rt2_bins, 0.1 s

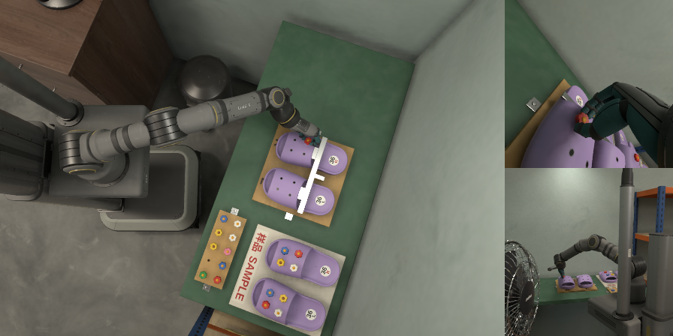R 692 83 90, 17 -27 -95, 88 -40 27, 17, tips 13 21 104, 17 50 105, 4 51 105. Base. Camera 510 -187 1236, 0 15 -99, 100 0 0

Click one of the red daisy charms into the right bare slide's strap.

0 128 127 125 128 128 128 253 128 131 126 128 126 127 128 127 127 128 128 128
